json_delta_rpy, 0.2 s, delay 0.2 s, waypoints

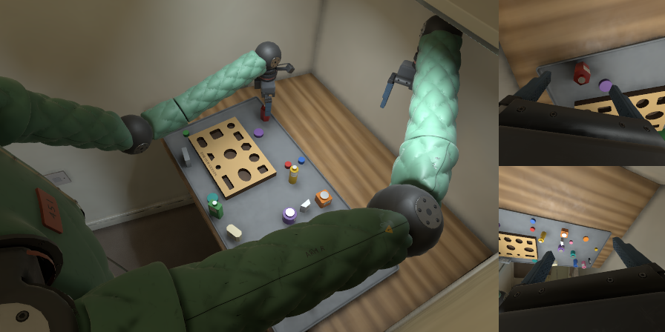R 974 -127 366, -24 -13 -96, 35 -93 3, 110. L 877 331 102, 0 0 -100, -55 -83 0, 110. Camera 233 -410 1085, 34 46 -82, 79 -61 -1

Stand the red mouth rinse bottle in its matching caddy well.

{"right": {"position": {"x": -0.1, "y": 0.1, "z": 0.1}, "rotation": {"roll": 0.2, "pitch": -0.2, "yaw": 0.3}}, "left": {"position": {"x": 1.2, "y": -0.4, "z": -19.5}, "rotation": {"roll": 0.2, "pitch": -0.5, "yaw": 0.8}, "grip": 0.64}}
